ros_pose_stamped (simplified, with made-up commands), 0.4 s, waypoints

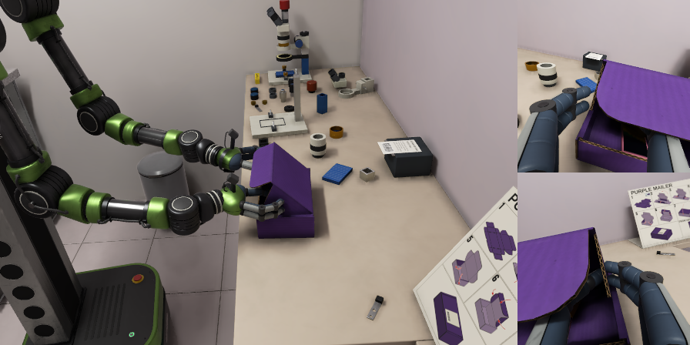R 675 -319 865, 96 -27 -10, -28 -96 -9, 0, tips 0 -5 142, 12 8 143, -12 11 146. L 691 -127 875, 98 -6 -20, -5 -100 8, 38, tips 0 27 145, 12 -27 147, -12 -28 146. Base. Camera 535 -1136 1482, 10 84 -53, 98 -16 -8
right_pose: {position: {x: 0.6748, y: -0.3192, z: 0.8649}, orientation: {x: 0.729, y: -0.133, z: 0.668, w: 0.062}}
right_gripper: {position: 0.0000}
right_thumb: {thumb_x: 0.0000, thumb_y: -0.0052, thumb_z: 0.1422}
right_index: {index_x: 0.0115, index_y: 0.0077, index_z: 0.1431}
right_middle: {middle_x: -0.0115, middle_y: 0.0111, middle_z: 0.1456}
left_pose: {position: {x: 0.6915, y: -0.1274, z: 0.8752}, orientation: {x: 0.774, y: 0.006, z: 0.632, w: 0.044}}
left_gripper: {position: 0.0375}
left_thumb: {thumb_x: 0.0000, thumb_y: 0.0273, thumb_z: 0.1451}
left_index: {index_x: 0.0115, index_y: -0.0267, index_z: 0.1470}
left_middle: {middle_x: -0.0115, middle_y: -0.0279, middle_z: 0.1463}
base: {forward: 0.0000, left: 0.0000, turn_left: 0.000}

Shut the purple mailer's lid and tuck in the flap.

right_pose: {position: {x: 0.6757, y: -0.3180, z: 0.8622}, orientation: {x: 0.732, y: -0.132, z: 0.666, w: 0.061}}
right_gripper: {position: 0.0005}
right_thumb: {thumb_x: 0.0000, thumb_y: 0.0078, thumb_z: 0.1353}
right_index: {index_x: 0.0115, index_y: -0.0085, index_z: 0.1359}
right_middle: {middle_x: -0.0115, middle_y: 0.0027, middle_z: 0.1418}
left_pose: {position: {x: 0.6410, y: -0.1121, z: 0.8834}, orientation: {x: 0.777, y: -0.114, z: 0.614, w: 0.076}}
left_gripper: {position: 0.0518}
left_thumb: {thumb_x: 0.0000, thumb_y: 0.0358, thumb_z: 0.1451}
left_index: {index_x: 0.0115, index_y: -0.0342, index_z: 0.1468}
left_middle: {middle_x: -0.0115, middle_y: -0.0340, middle_z: 0.1464}
base: {forward: -0.0001, left: 0.0000, turn_left: -0.001}
